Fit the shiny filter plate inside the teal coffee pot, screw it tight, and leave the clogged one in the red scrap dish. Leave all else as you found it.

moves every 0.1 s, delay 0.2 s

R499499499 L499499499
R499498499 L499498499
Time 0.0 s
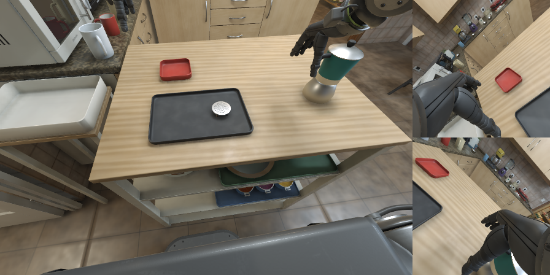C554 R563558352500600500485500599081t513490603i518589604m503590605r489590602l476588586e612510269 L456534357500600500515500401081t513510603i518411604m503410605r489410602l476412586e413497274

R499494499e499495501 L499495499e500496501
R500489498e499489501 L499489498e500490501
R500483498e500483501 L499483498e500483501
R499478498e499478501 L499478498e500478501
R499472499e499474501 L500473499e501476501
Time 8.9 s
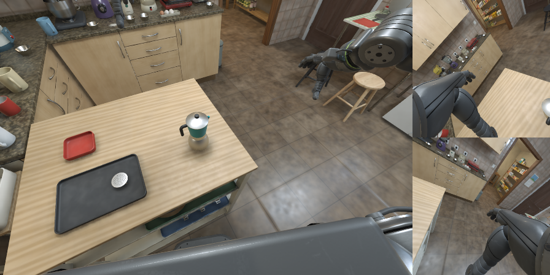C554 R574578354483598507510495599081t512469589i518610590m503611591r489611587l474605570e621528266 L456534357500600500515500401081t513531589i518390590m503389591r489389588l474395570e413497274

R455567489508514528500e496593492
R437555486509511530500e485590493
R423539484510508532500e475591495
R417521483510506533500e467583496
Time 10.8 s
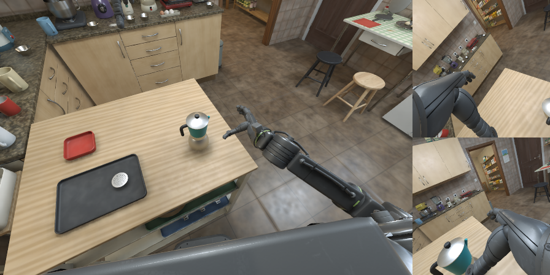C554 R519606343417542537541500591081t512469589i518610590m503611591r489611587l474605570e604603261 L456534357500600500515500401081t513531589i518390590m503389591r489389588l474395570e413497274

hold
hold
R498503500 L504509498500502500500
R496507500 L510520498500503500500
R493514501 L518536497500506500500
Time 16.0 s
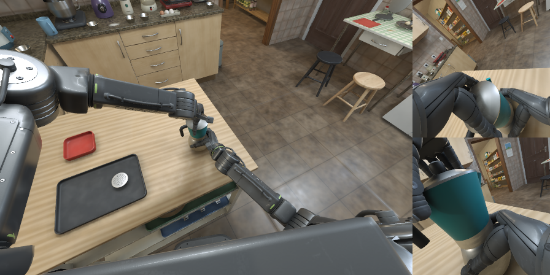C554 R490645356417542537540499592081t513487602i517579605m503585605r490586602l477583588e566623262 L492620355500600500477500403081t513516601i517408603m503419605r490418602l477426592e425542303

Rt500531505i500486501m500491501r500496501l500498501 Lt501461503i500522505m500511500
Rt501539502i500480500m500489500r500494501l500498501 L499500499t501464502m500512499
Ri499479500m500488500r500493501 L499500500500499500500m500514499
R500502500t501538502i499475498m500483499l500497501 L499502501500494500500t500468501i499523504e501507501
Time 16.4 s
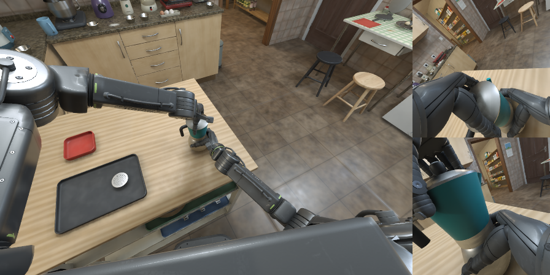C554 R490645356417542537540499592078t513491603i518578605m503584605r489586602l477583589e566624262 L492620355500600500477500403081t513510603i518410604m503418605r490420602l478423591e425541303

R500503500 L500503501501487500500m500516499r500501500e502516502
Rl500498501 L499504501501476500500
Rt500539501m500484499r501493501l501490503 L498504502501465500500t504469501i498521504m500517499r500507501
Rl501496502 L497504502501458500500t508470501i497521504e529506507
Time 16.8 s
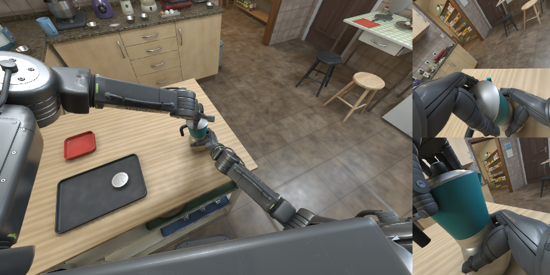C554 R490645356417542537540499592076t513492604i518578605m504584605r489586602l477582589e566624262 L492620355500600499483499401081t511508603i519411604m504417605r490419602l478422591e425543304

Rt499538501l501500500 L497504501501457500500t506477503i497515504m499513500r500505501l499498499e534502507
Rm499484499l501491503 L497504501501461500500t500492502i499506502m500504501r500501500l500499500e536496506
Rl500497501 L497503501501468501500t496500500i501502500m500499500r501498499e531492503
L497501500501480501500t495499500i501500500m500498500r501497499l500498499e525489502
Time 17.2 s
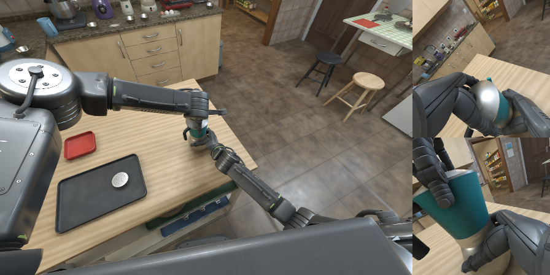C554 R490646357417542536539499592076t514493604i519578605m504584605r490586602l477582589e566623263 L491620356500600499526499403081t512508603i519409604m504417605r489420602l478422591e433546306

Rt498538502r500493501l501500500 L498497499502491502500t497499501i500498499m500497500r500496500l500498499
Rl501490503 L501484496510501505500t499498501i499500499m500497500r500496500l500497499e510479498
R499503499499501500500l501498501 L501470492519508510500t500501500i499497497m500494499r500493500l500495498e508474497
Rm499485499l501500500 L485464487525513513500t502507496i498489491m500489495r500486496l500489494e499459492
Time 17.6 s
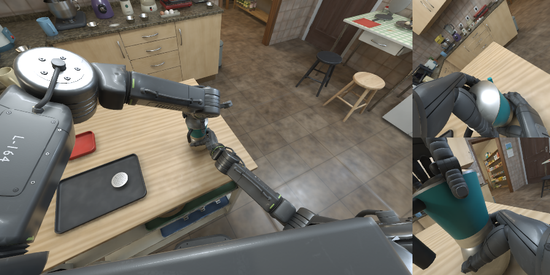C554 R490645356417542537540499592076t514492604i519577605m504584605r490586602l477582589e566623263 L491620356500600500552500414081t508514601i521407603m504415605r490417602l477421590e441542306

Rt497539502l501496502 L465468486526514513500t503508496i498489492m499490495l499487491e485459489
Rl501498501 L450479501521514509500t503504497i498494495r500492496
L450490517515514506500i499500500e459489491
L466507522508514503500t501499500i500503502e463511497
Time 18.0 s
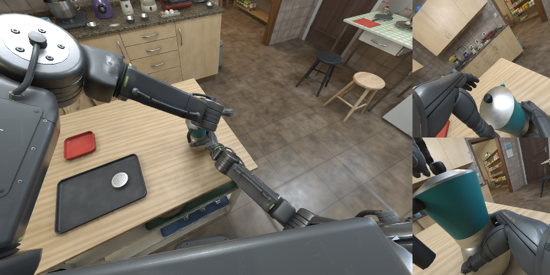C554 R490645356417542537540499592077t514491604i519577605m504583605r490585602l477582589e566624262 L486609353488596526539529412081t510519599i519400597m504404602r490404599l477410584e441530304

L485520515504514501500t502500500i500504503e472525501
L500525505501514500500t501500500e478531502
L506521499500513500500e482529501
L505512498500509500500l499497498e488519500
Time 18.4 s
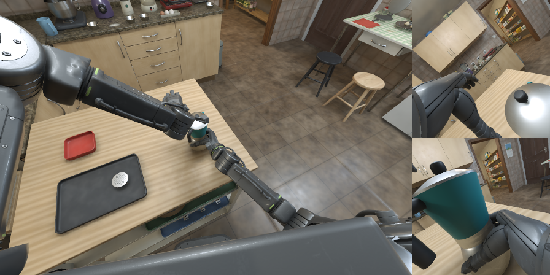C554 R490646356417542537540499592077t514491604i519577605m504583605r490585602l477582589e566624262 L474609359490591541522542412081t512519598i518401598m503402600r490401597l477407582e429531302

Rt496538502i498476498r501493501 L503505498e494511500
Le498504500
Ll500499499
hold
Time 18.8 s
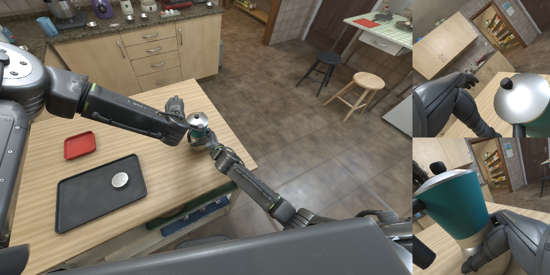C554 R490645356417542537540499592077t514491604i519577605m504583605r490585602l477582589e566624262 L475615359494591542511542410081t513519598i518402599m503402600r490401597l476405581e424538302

hold
hold
L500500500
hold
hold
Rt496537502l501497501 L500500500
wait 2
Rl501500500 L509500491500504500500
L522500482500507500500e503507502
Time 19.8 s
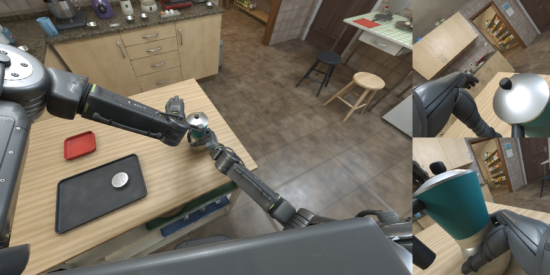C554 R490645356417542537540499592077t514491604i519577605m504583605r490585602l477581589e566624262 L476615360495591542511542410081t513519598i518402599m503402600r490401597l476405581e424538302

L546500476500509500500e511524506
Rt496536502l501498501 L566499481500510500500e528529510
R500503499 L575500505500510500500e542524511
Re499500500 L572499534500510500500t502501500
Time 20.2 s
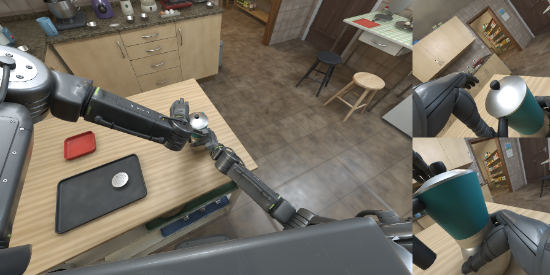C554 R490645356417542537540499592077t513491604i519577605m504584605r490586602l478582589e566624262 L483615355497591542505542410081t511518599i518402599m503402600r490401597l476405581e425541303

Rl501497501e498499499 L549499561500510499500e535522505
L521498575500510499500e518524502
L481499573501510499500t502500500e488525498
Rm500485499r501492501l500500501 L451498561502511499500
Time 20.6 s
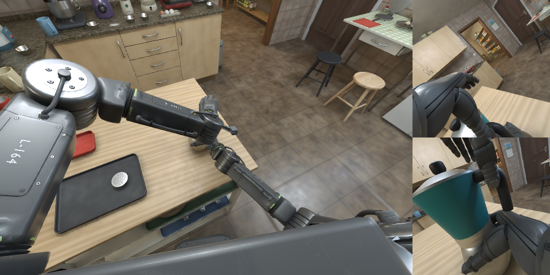C554 R490645356417542537540499592077t513491604i519577605m504583605r490585602l478582589e566623263 L507615363502591542494542409081t512519598i518402599m503402600r490401597l476405581e440548306

L429498533502510499500
L421498502501510499500e429496483
Rt496535502l500496502 L429499466e423491475
L446499440t498499501e428492470
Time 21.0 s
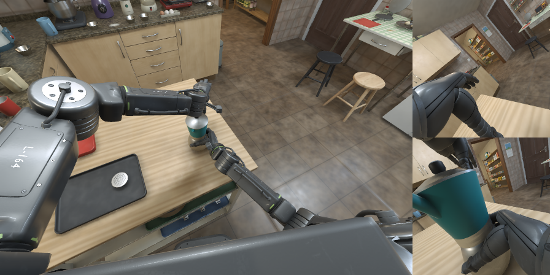C554 R490645356417542537540499592077t514491604i519577605m504583605r490585602l478582589e566623262 L497615384507591541483542411081t515520598i518402599m503402600r490401597l476405581e432554305

L479499424t497500500e449497475
L511500421e477505487
L545500437e511507506
L567500459t500502499e543510521
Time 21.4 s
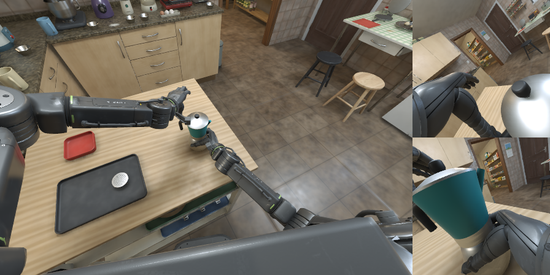C554 R490645356417542537540499592076t514491604i519577605m505583605r490585602l478582589e567623262 L478614368510590541478543412081t513518599i518402599m503402600r490401597l476405581e409552296

L578500493e562511527
L575500524t502502499e569509524
L554499554e561505517
L527499572t503501500e547502510
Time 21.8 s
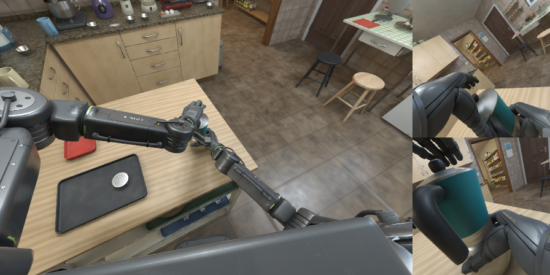C554 R490646356417542537540499592076t514491604i519577605m505583605r490585602l478582589e566623263 L497615353510591541478542412081t510519599i518402599m503402600r490401597l476405581e418556301

L490498576e521501504
L459497568t502500501e496500499
L432497543e465498493
L421498519t500498501e448496488
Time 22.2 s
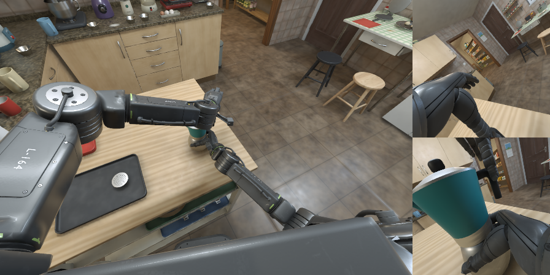C554 R490646356417542537540499592076t514491604i519577605m505583605r490585602l478581589e566624262 L510615374510591540478541412081t513521598i518402599m503402600r490401597l476405581e436557306

L440499502t498498500e457496489
Rt497534503 L468499498
Lt498499500
Lt498500499
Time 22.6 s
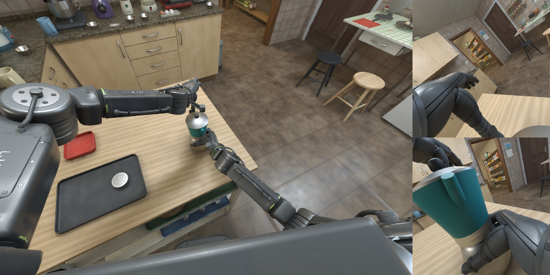C554 R490645356417542537540499592076t514491604i519577605m505583605r490585602l478581589e567623262 L487614385510591541478542412081t515519599i518402599m503402600r490401597l476405581e423555303

Lt498501499
L496500495
L482500475t500501500
L469500450t501502500e452498478
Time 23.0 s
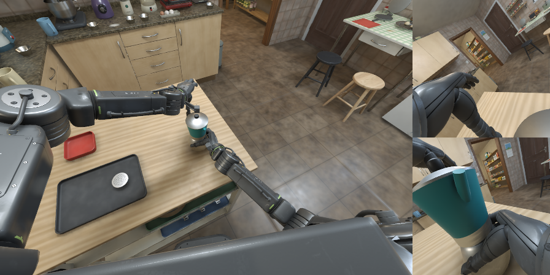C554 R490646356417542537540499592077t514490603i519577605m505583605r490585602l478581589e566624262 L485615384510591541478542412081t513518599i518402599m503402600r490401597l476405581e421556302

L478499428e449499474
L501499420t502504499e468501482
L536499430t501503498e502505501
L562500450t501503498e532511517
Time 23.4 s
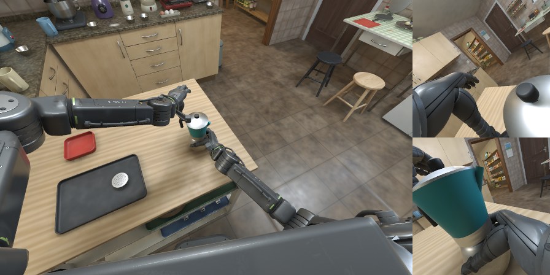C554 R490646356417542537540499592077t514490603i519577605m505583605r490585602l478581589e566624262 L477615371510590541478543412081t513517600i518402599m503402600r490401597l476405581e408555296

L578500483e559511528
L579500514t503503499e569510527
L562499545e565503521
L539499567t504501500e554503513
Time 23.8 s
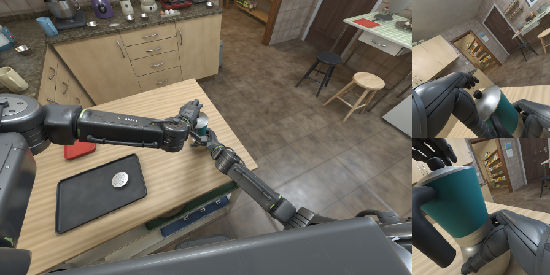C554 R490645356417542537540499592077t514490603i519577605m505583605r490585602l478581589e567623263 L494614352510591541478543412081t512520598i518402599m503402600r490401597l476405581e415558300

L503498576t502499500e530500506
L471498573t500498500e507499501
L440498552t500498500e477496496
L422498526502501499500t498498501e451496489
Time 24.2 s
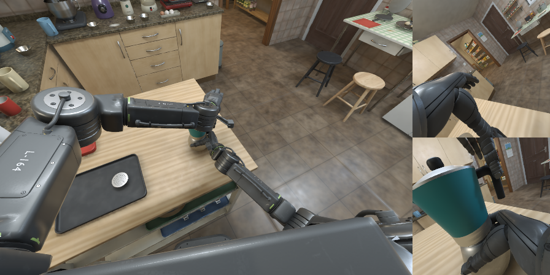C554 R490646356417542537540499592077t514490603i519577605m505583605r490585602l478581589e566624262 L510615372510591540478541412081t515522598i518402599m503402600r490401597l476405581e434559305

L420498489501504500500e430493479
L433498458501508500500e424495470
L462499432500510500500e433496467
L493500420500511500500t499500500e452500472
